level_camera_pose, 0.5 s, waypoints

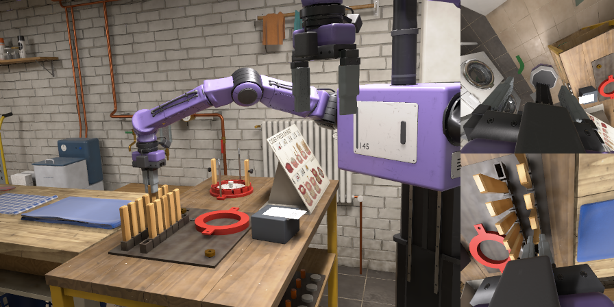R -273 345 1290, 0 100 0, -93 0 38, 11. L 149 58 679, 0 100 0, -52 0 85, 94. Base. Camera 494, -1 19 98, 100 6 0
R432586573500600500407500538011 L537515420500600500448500585094 B500500500

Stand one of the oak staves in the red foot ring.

R433552576500600499407500537000
